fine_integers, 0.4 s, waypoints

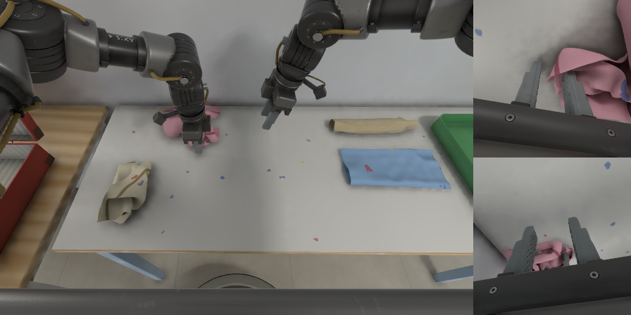R 572 -82 111, 0 26 -97, -100 1 0, 40. L 553 116 17, 0 0 -100, 100 -1 0, 27. Base. Head 0 55. Camera 123 0 567, 57 0 -82, 0 -100 0
57170,-8201,11126,-20756,20891,2755,4050,55254,11560,1680,-22285,-22093,11,2731,0,0,0,8,9610

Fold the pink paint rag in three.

57153,-8204,11133,-20744,20917,2769,4050,55469,11559,1683,-22287,-22101,16,2232,0,0,1,17,9608
